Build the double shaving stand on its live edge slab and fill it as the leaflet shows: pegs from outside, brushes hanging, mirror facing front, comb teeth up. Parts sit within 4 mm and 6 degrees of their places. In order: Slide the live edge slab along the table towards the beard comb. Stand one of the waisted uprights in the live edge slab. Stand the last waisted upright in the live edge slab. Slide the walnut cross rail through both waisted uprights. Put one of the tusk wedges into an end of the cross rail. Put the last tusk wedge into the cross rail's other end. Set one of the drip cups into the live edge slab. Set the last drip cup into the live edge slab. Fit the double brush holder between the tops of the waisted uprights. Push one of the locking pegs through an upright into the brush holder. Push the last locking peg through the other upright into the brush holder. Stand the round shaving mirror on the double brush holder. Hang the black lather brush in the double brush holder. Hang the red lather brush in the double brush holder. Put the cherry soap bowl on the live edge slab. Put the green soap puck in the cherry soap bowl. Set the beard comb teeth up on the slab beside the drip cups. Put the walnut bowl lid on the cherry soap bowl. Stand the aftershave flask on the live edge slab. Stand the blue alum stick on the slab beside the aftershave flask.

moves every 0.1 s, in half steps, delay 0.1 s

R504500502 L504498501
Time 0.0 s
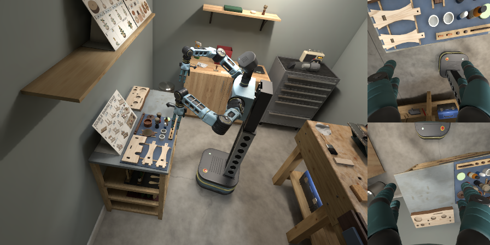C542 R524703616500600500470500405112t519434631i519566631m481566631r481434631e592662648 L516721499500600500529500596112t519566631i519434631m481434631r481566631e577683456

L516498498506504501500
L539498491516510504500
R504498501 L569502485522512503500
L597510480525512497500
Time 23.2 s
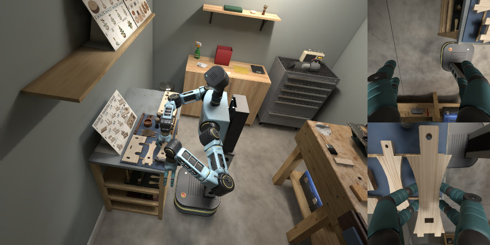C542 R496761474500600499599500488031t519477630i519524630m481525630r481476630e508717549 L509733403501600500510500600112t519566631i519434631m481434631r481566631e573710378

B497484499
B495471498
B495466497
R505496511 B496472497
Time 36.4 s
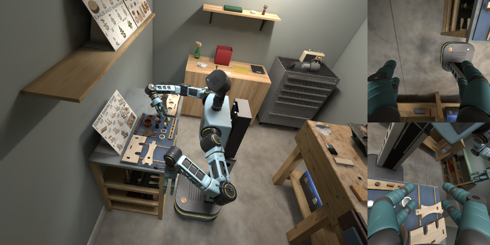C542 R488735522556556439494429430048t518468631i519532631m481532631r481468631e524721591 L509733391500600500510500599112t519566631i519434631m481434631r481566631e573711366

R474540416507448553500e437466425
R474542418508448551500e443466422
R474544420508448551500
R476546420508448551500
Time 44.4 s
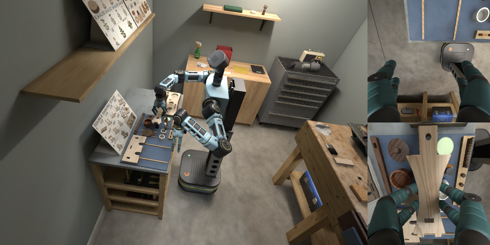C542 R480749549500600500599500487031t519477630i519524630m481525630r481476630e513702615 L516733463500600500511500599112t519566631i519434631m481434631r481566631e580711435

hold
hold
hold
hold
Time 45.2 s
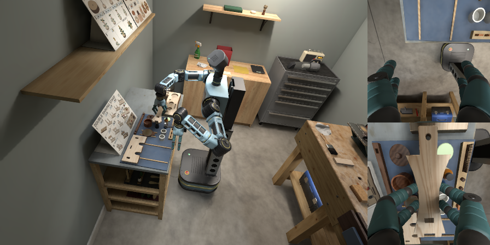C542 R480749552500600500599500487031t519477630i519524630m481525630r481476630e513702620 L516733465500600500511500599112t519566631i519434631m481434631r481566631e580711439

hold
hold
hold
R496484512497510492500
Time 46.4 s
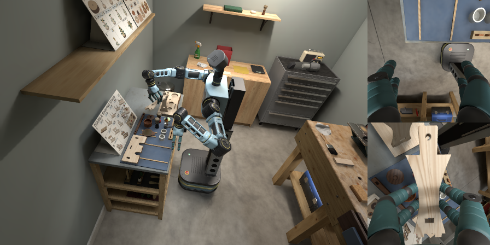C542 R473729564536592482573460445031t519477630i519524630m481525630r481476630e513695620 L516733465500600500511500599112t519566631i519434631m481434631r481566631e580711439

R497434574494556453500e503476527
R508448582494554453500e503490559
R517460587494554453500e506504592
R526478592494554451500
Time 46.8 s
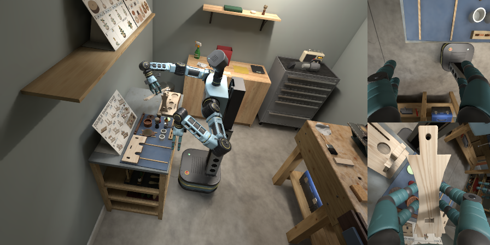C542 R472718577550578462536441427031t519477630i519524630m481525630r481476630e514690625 L516733465500600500511500599112t519566631i519434631m481434631r481566631e580711439

R532496595494554451500
R536512593492552451500
R541524592492552449500
R541534590492552449500
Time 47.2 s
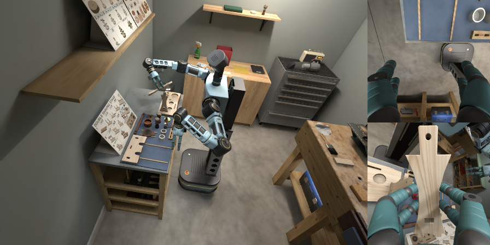C542 R479717594554557438486434426031t519477630i519524630m481525630r481476630e520698653 L516733465500600500511499599112t519566631i519434631m481434631r481566631e580711439

R539544588492552449500
R537550585492552449500
R535554585491552448500
R532556583491550448500
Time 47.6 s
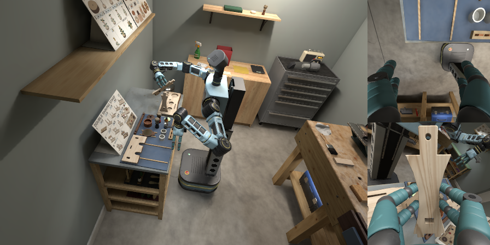C542 R484724607547540421448440439031t519477630i519524630m481525630r481476630e530706668 L516733465500600501511499599112t519566631i519434631m481434631r481566631e580711439

R530558582489550448500
R528560582489550448500
R524560580487550448500
R522560579487550448500
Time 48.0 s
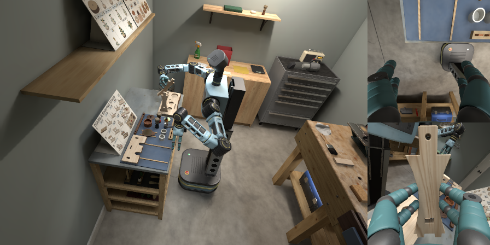C542 R488734622529520406416459465031t519477630i519524630m481525630r481476630e546712680 L516733465500600500511500599112t519566631i519434631m481434631r481566631e580711439

R520558579484550450500
R516556577484548452500
R513552570483544458500
R511544558486536466500
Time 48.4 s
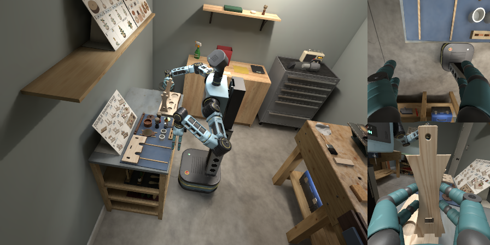C542 R491745637500504400401489500031t519477630i519524630m481525630r481476630e562714687 L516733465500600500511500599112t519566631i519434631m481434631r481566631e580711439

R509532543489528474500
R505518525494516483500
hold
R502502500500502498500
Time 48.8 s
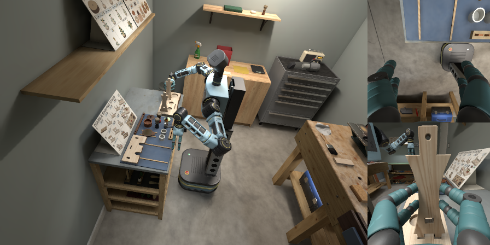C542 R492749643487499401401501513031t519477630i519524630m481525630r481476630e566714688 L516733465500600500511500599112t519566631i519434631m481434631r481566631e580711439

Rt500520493i500464481
hold
hold
R502502498
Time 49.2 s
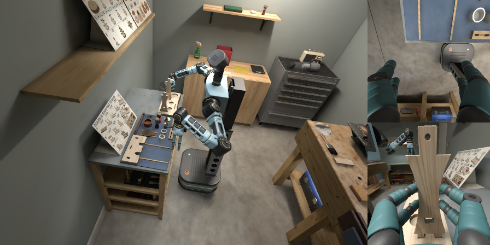C542 R492750643487500401401502513031t518476630i519524630m481525630r481476630e566714688 L516733465500600500511500599112t519566631i519434631m481434631r481566631e580711439

R502506496500500502500
R502510496
R501512496
R502512498
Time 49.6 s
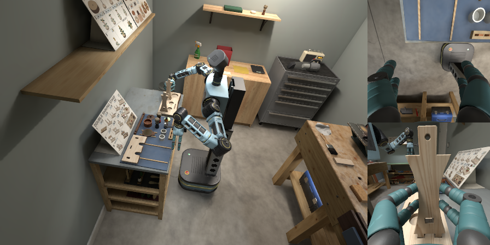C542 R492751642487499401401501513031t518476630i519524630m481525630r481476630e566715688 L516733465500600500511500599112t519566631i519434631m481434631r481566631e580711439

R502512498
R502512500
R502514500
R502514500
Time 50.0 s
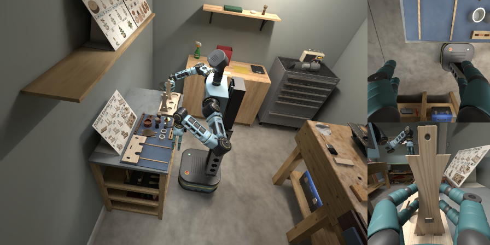C542 R492754642487499401401501513031t518476630i519524630m481525630r481476630e565716687 L516733465500600500511500599112t519566631i519434631m481434631r481566631e580711439

R502512498
hold
R502498500
hold
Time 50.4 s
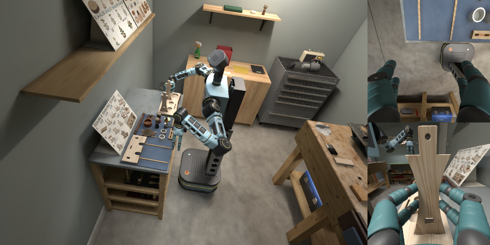C542 R492755642487499401401501513031t518476630i519524630m481525630r481476630e564717687 L517733465500600500511500599112t519566631i519434631m481434631r481566631e580711439

hold
hold
hold
hold
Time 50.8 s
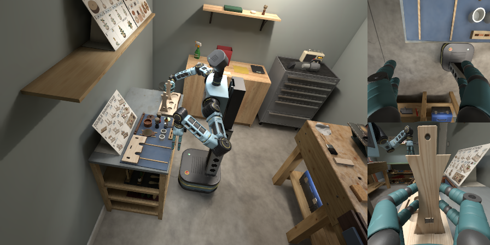C542 R492755642487500401401501513031t518476630i519524630m481525630r481476630e565717687 L516733465500600500511500599112t519566631i519434631m481434631r481566631e580711439

Rt500520494i500466483m500464483r500535483
R502500500t500510498i500482494m500481494r500518494
Rt500499500i500501500m500501500r500499500
Rt500498500i500502500m500502500r500498500
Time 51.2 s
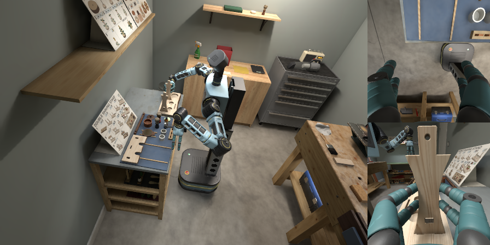C542 R492755642487499401401501513033t518475630i519525630m481526631r481475631e565717687 L516733465500600500511500599112t519566631i519434631m481434631r481566631e580711439

Rt500496500i500504500m500504500r500496500
Ri500503500m500503500
hold
Rt500498500i500502500m500502500r500498500
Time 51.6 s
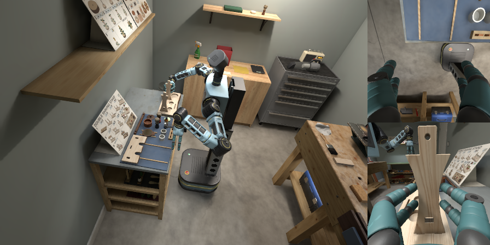C542 R492755642487500401401501513040t518472630i519528630m481529631r481471631e565717687 L516733465500600500511500599112t519566631i519434631m481434631r481566631e580711439

Rt500498500i500503500r500498500
R504498513
R506498533t500498501i500502501
R509492552
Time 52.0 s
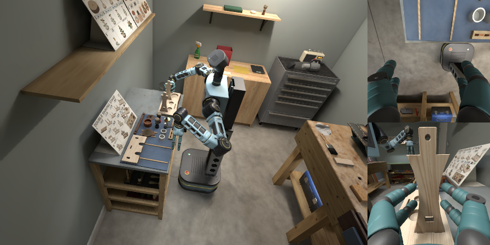C542 R492755645487500401401501513045t518470630i519531631m481530631r481470631e565717687 L516733465500600500511500599112t519566631i519434631m481434631r481566631e580711439

R515480558m500501500r500499500
R526452546
R541420523
R560400508
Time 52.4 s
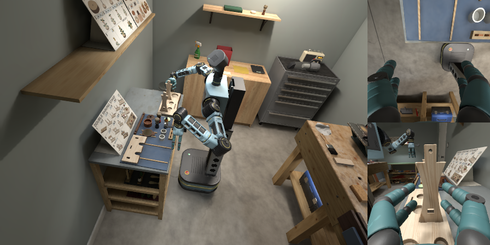C542 R496747653486500401401501514047t518469631i519531631m481531631r481469631e569712689 L516733465501600500511500599112t519566631i519434631m481434631r481566631e580711439

R575396500
R581402496
R584414493
R576432492
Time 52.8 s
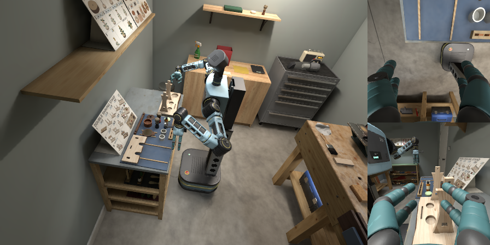C542 R508732653486500401401501514047t518469631i519531631m481531631r481469631e582702692 L517733465501600500511500599112t519566631i519434631m481434631r481566631e580711439

R564452490
R543470491
hold
hold
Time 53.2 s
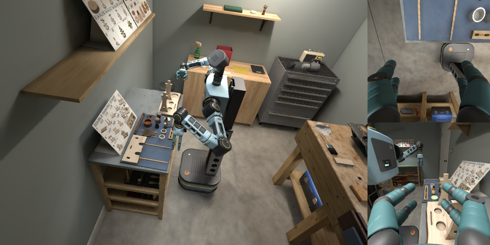C542 R518724651486500401401501514047t518469631i519531631m481531631r481469631e593693691 L517733465500600500511500599112t519566631i519434631m481434631r481566631e580711439

hold
hold
hold
hold
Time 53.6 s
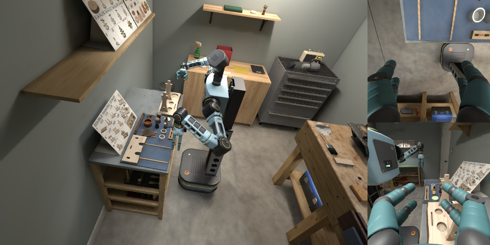C542 R518724651487500401401501513047t518469631i519531631m481531631r481469631e594693690 L516733465500600500511500599112t519566631i519434631m481434631r481566631e580711439

hold
R502498498
hold
hold
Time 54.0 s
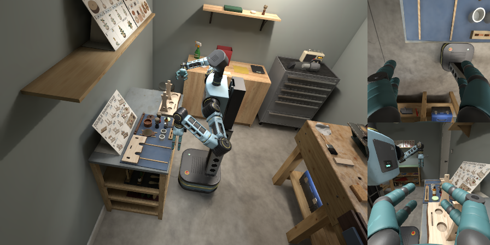C542 R518723651487499401401501513047t518469631i519531631m481531631r481469631e594693690 L516733465500600500511500599112t519566631i519434631m481434631r481566631e580711439

hold
B500503500
B500511500
B500521500
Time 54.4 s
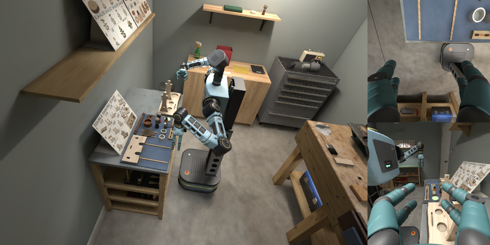C542 R518724650487499401401501513047t518469631i519531631m481531631r481469631e594693690 L516733465500600500511500599112t519566631i519434631m481434631r481566631e580711438

B500531500
R502496488 B500541500
B500549500
B500556500
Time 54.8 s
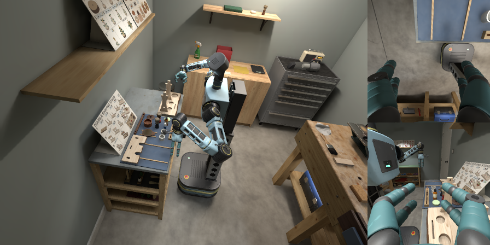C542 R516723635487499401401501513047t518469631i519531631m481531631r481469631e592693677 L515733450500600500511500599112t519566631i519434631m481434631r481566631e579711426

B500561499
B500564499
B500565500
B501564500
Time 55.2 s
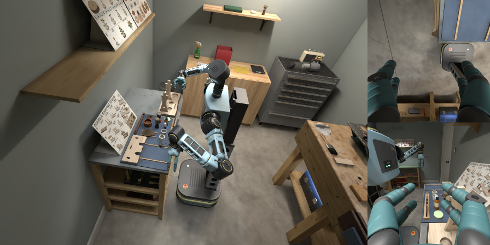C542 R514723608487499401401501513047t518469631i519531631m481531631r481469631e590693652 L512733423500600500511500599112t519566631i519434631m481434631r481566631e575711400

B501562500
B500558500
B500552500
B500545500
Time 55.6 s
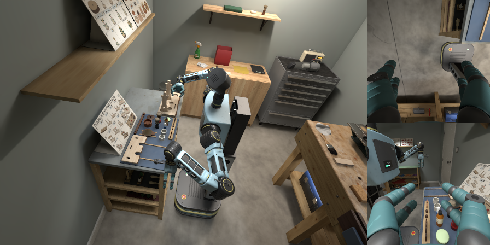C542 R510723582487500401401501513047t518469631i519531631m481531631r481469631e586693625 L508733396501600500511499599112t519566631i519434631m481434631r481566631e572711373

B500536500
B500527500
B500517500
hold
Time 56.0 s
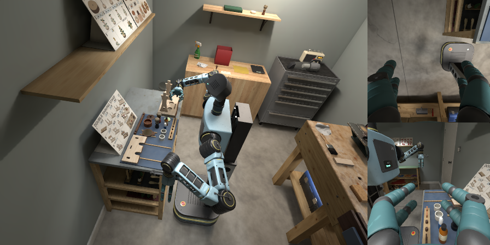C542 R509723566487500401401501513047t518469631i519531631m481531631r481469631e584693607 L507733381501600501511499599112t519566631i519434631m481434631r481566631e570711355

hold
hold
hold
hold
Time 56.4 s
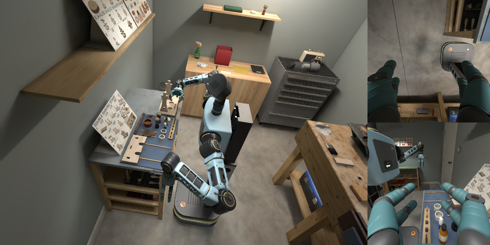C542 R509724568487499401401501513047t518469631i519531631m481531631r481469631e584693607 L507733382500600500511500599112t519566631i519434631m481434631r481566631e570711355

R501496494502500502500t500501500i500498500m500500501r500501501
R494494485506496513500t500512500i500488500m500489501r500511501
R485488476515494526500
R475484460523488543500t500504499i500494499m500494499r500506499
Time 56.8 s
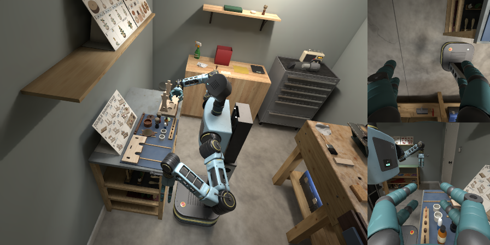C542 R508723565488502401401493511030t518477631i519523631m481524632r481476632e584693607 L507733382500600500511500599112t519566631i519434631m481434631r481566631e570711355

R464480451529484556500t500512496i500481493m500481493r500520493
R452482449532480563500t500505499i500493498m500493498r500507498
R443488454532478565500t500510497i500486495m500485495r500514495
R436496468532476565500t500496502i500507503m500506503r500493503
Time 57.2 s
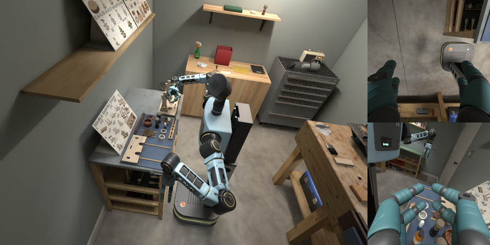C542 R501720558495517401407463498011t518485629i519512628m481513628r481487628e580696608 L507733382500600500511500599112t519566631i519434631m481434631r481566631e570711355

R430506477532474565500
R429514491530470564500
R430522499530468564500
R432528509530466562500
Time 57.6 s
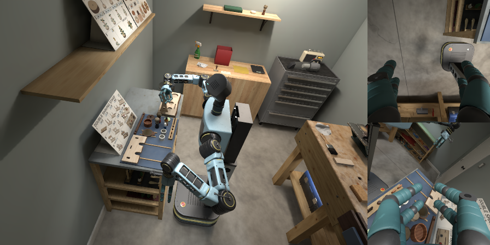C542 R488722554503535406431433473021t518481631i519518631m481518631r481482631e566703608 L507733382500600500511500599112t519566631i519434631m481434631r481566631e570711355

R436534514531464560500
R439538518531460558500
R441540521531458558500
R444542525531454556500e431502469
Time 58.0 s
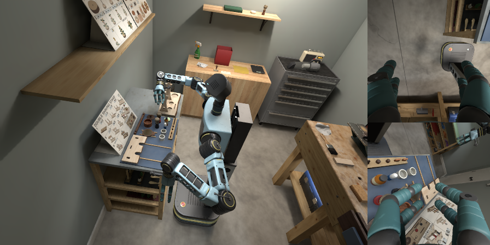C542 R477729557507553416469421447022t518481631i519519631m481519631r481481631e550708604 L507733382500600500511500599112t519566631i519434631m481434631r481566631e570711355

R446546525531452554500e436498468
R448548526532450550500e440494466
R450550526532450548500
R452550526532448546500
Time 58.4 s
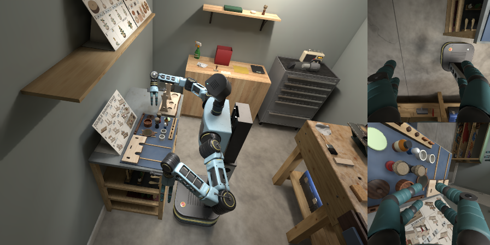C542 R466737562510571430513429431022t518481631i519519631m481519631r481481631e538708598 L507733382500600500511500599112t519566631i519434631m481434631r481566631e571711355

R452552526530444546500
R454554526533442543500
R456554527533442541500
R458556527533440539500
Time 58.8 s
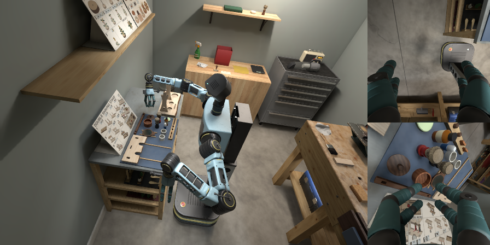C542 R456748568510586451559455433022t518481631i519519631m481519631r481481631e527707590 L507733381500600500511500599112t519566631i519434631m481434631r481566631e571711355

R458558525534438535500
R459560523536438533500
R461562521537438529500
R463562519537438527500
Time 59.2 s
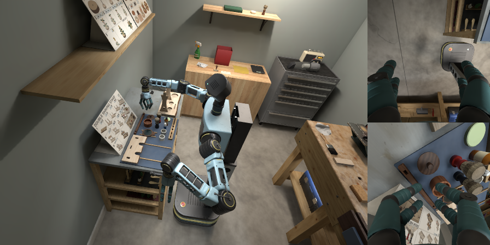C542 R448759572506596473588482455022t518481631i519519631m481519631r481481631e522708584 L507733381500600500511500599112t519566631i519434631m481434631r481566631e571711355

R467558520535440523500
R474548515530450518500
R482538512523464513500
R491522509513480508500
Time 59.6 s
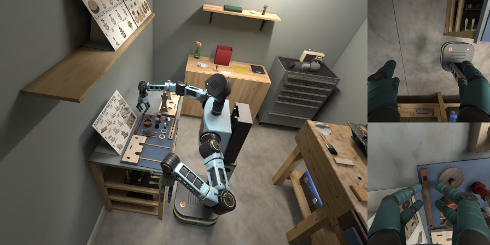C542 R443767575501600490598497481022t518481631i519519631m481519631r481481631e519709581 L507733381500600500511500599112t519566631i519434631m481434631r481566631e571711355

hold
hold
hold
hold
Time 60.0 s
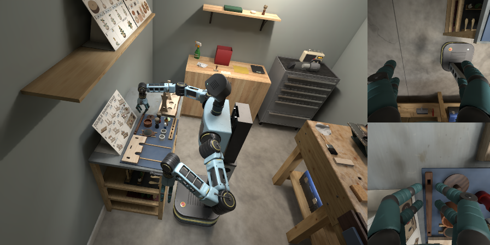C542 R442769576500600495599500487022t518481631i519519631m481519631r481481631e519709580 L507733381500600500511500599112t519566631i519434631m481434631r481566631e571711355

R504500501
hold
Re498482502
R502500500e494470499
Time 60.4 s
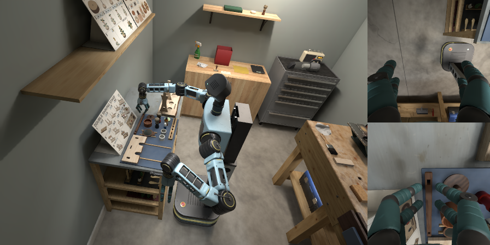C542 R442769576500600495599500487022t518481631i519519631m481519631r481481631e519709581 L507733381500600500511500599112t519566631i519434631m481434631r481566631e571711355

Re496464499
Re496466498
hold
hold
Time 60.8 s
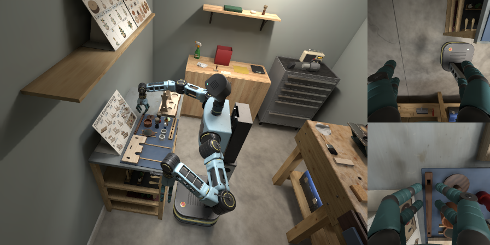C542 R442770576499600495599500487022t518481631i519519631m481519631r481481631e518703581 L507733381500600500511500599112t519566631i519434631m481434631r481566631e571711355

hold
hold
R504516502502498500500
R504534502
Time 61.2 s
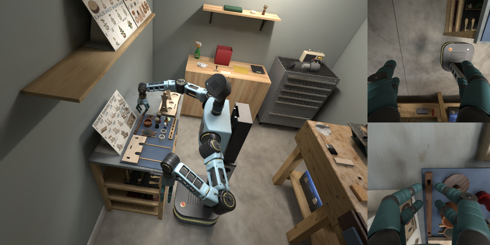C542 R442770576499600495599500487022t518481631i519519631m481519631r481481631e518703581 L507733381500600500511500599112t519566631i519434631m481434631r481566631e571711355

R502544502
R502544502
R502540500
R502532500
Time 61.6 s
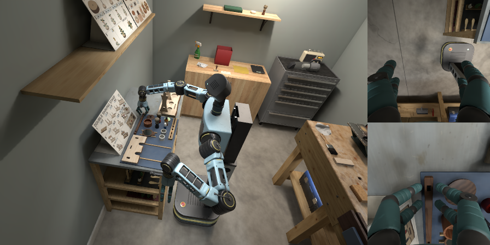C542 R442777576500600495599500488022t518481631i519519631m481519631r481481631e517706579 L507733381500600500511500599112t519566631i519434631m481434631r481566631e571711355

R504520501
hold
hold
Rt500505500i500495500m500495500r500505500
